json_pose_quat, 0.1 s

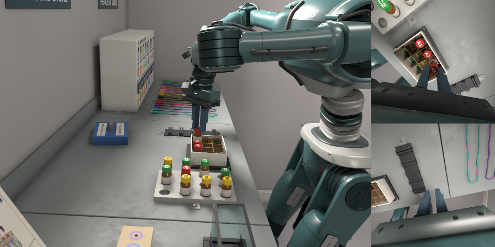R 344 -266 139, -1 0 -100, -1 -100 0, 13. L 374 -15 92, 0 0 -100, 71 -70 0, 20. Base. Camera 414 942 426, 0 -95 -32, -100 -2 5
{"right": {"position": [0.344, -0.266, 0.139], "rotation": [0.002, 1.000, -0.003, -0.004], "gripper": 0.013}, "left": {"position": [0.374, -0.015, 0.092], "rotation": [0.001, -0.922, -0.386, 0.001], "gripper": 0.020}, "base": [0.000, 0.000, 0.000]}

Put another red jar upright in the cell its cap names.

{"right": {"position": [0.344, -0.266, 0.138]}, "left": {"position": [0.374, -0.015, 0.070], "rotation": [0.000, -0.922, -0.386, 0.000], "gripper": 0.000}}
